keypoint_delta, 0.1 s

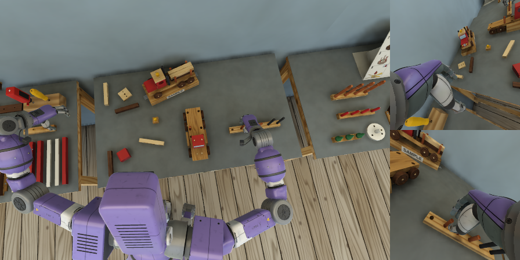R 249 1100 301, -1 100 5, -15 -5 99, 22, tips 15 28 124, 24 65 125, 6 65 125, -10 40 66. L -612 944 283, 0 100 0, -60 0 -80, 67, tips 15 -6 125, 24 -88 126, 6 -88 125, -10 -40 66. Base. Camera 1181, 0 97 25, 100 0 0

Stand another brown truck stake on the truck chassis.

R500516500499499506501500497t500501500i500500500m500500499r500500500 L500500500497500496503500503t500500500i500500500m500501500r500500500
